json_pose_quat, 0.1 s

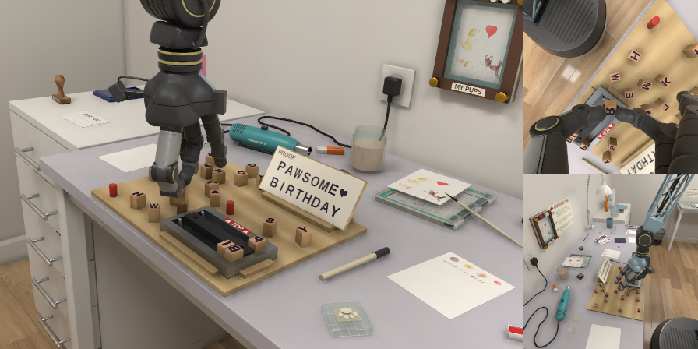R 506 -121 77, 1 1 -100, 82 57 2, 12, tips 0 -19 158, 30 113 166, 0 16 160, -30 111 167. Base. Camera 75 -712 399, 66 65 -38, 72 -70 5
{"arm": {"position": [0.506, -0.121, 0.077], "rotation": [0.003, 0.465, 0.885, 0.009], "gripper": 0.012, "thumb": [0.000, -0.019, 0.158], "index": [0.030, 0.113, 0.166], "middle": [0.000, 0.016, 0.160], "ring": [-0.030, 0.111, 0.167]}, "base": [0.000, 0.000, 0.000]}

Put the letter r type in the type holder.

{"arm": {"position": [0.497, -0.181, 0.074], "rotation": [0.005, 0.619, 0.785, 0.008], "gripper": 0.000, "thumb": [0.000, -0.018, 0.157], "index": [0.030, 0.110, 0.168], "middle": [0.000, 0.014, 0.159], "ring": [-0.030, 0.111, 0.168]}}
